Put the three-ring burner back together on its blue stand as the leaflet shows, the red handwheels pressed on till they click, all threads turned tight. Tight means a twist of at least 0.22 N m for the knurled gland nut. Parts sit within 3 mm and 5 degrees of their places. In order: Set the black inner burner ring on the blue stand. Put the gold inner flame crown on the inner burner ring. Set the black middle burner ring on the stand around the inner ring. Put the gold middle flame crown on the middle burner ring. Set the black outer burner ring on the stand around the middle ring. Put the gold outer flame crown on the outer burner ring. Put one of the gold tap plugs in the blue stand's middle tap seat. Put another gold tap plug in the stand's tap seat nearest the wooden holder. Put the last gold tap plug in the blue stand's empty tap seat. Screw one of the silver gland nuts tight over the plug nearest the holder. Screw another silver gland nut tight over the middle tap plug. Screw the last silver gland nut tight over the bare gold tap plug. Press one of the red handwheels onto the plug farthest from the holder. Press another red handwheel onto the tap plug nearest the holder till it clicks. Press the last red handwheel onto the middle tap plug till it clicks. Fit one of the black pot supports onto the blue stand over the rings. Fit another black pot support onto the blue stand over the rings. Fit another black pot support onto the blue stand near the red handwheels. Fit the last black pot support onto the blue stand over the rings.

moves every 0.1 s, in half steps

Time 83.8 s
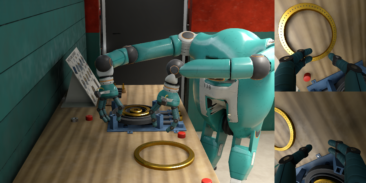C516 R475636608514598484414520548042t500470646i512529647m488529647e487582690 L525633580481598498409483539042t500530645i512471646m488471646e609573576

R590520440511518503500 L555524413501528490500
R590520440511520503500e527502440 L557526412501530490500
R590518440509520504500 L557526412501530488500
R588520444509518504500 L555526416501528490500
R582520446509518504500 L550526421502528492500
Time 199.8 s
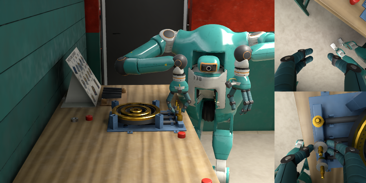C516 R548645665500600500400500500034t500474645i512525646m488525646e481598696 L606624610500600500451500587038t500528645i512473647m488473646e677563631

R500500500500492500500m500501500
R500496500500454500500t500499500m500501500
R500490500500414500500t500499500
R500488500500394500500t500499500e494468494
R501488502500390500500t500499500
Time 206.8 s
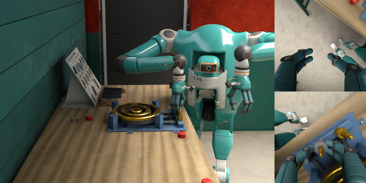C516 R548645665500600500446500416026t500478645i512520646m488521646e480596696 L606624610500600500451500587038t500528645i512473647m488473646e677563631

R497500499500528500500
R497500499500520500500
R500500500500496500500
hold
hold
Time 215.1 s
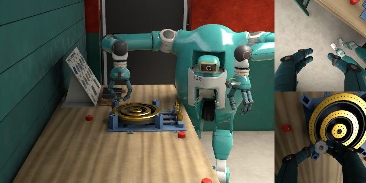C516 R482627656500600499600500502026t500479644i512522646m488521646e461574728 L606624610500600500451500587038t500528645i512473647m488473646e677562631

R609498487501468497500e514510449
R609500487499468498500
R611500488500466500500
R611500488500466500500
R611500486499466498500
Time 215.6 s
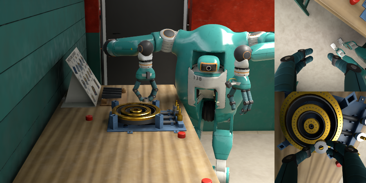C516 R508627653500600499595500530026t500479644i512522646m488521646e466578712 L606624610500600500451500587038t500528645i512473647m488473646e677562631

R609500487499466498500
R610500488502468499500
R608500489502468499500
R598504488500470500500
R583510489499474498500
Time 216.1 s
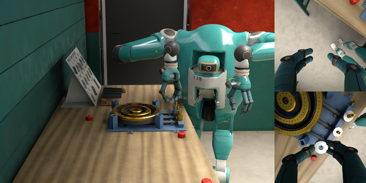C516 R540627649500600500581500559026t500479644i512522646m488521646e480582692 L606624610500600500451500587038t500528645i512473647m488473646e677562631

R558516494499482498500
R535520497499490498500
R515516499500496500500
R504510500
hold
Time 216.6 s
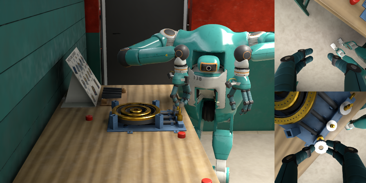C516 R548631648501600500575500567026t500479644i512522646m488521646e485585687 L606624610500600500451500587038t500528645i512473647m488473646e677562631

hold
hold
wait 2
R499500498
R499502498
R499504498502500499500
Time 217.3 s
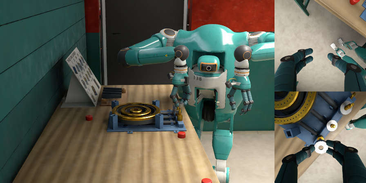C516 R548632648501600500575500566026t500479644i512522646m488521646e485585687 L606624610500600500451500587038t500528645i512473647m488473646e677562631

R499508498503500501500
R499510498503500501500
R499512498503500501500
R499512498
R499512498
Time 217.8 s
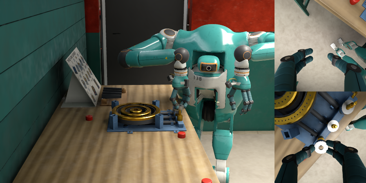C516 R548635648500600502575498566026t500479644i512522646m488521646e486587687 L606624610500600500451500587038t500528645i512473647m488473646e677562631

R500510500
R500510500
R500512500
R500512500
R500512500
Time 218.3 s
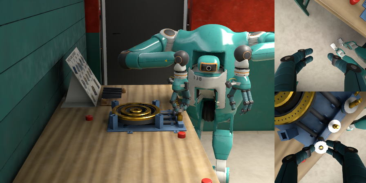C516 R548637648501600502575498566026t500479644i512522646m488521646e486588687 L606624610500600500451500587038t500528645i512473647m488473646e677562631

R500512500
R500512500
R500510500
R500510500
R500512500
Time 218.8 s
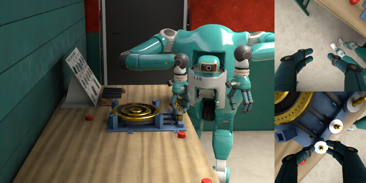C516 R548641648501600502575498566026t500479644i512522646m488521646e486590688 L606624610500600500451500587038t500528645i512473647m488473646e677562631

R500512500
R500512500
R500512500
R500512500
R500510500
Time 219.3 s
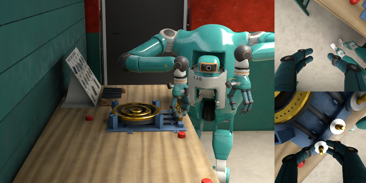C516 R548644648501600502575498566026t500479644i512522646m488522646e486592688 L606624610500600500451500587038t500528645i512473647m488473646e677562631

R500510500
R500500500
hold
hold
hold
hold
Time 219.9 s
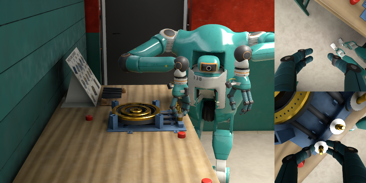C516 R548644648501600502575498566026t500479644i512522646m488521646e486592688 L606624610500600500451500587038t500528645i512473647m488473646e677563631

hold
R500500500498546501500
R501500502498590501500
R501500502497608499500
R501500502497610499500
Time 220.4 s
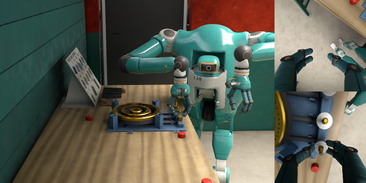C516 R548644648501600500599499511026t500479645i512522646m488521646e486594689 L606624610500600500451500587038t500528645i512473647m488473646e677562631

R501500502500612500500
R501500502502612499500e500498500
R503500501500612500500e499490498
R503500501500610500500
R502502499499610498500e503510501
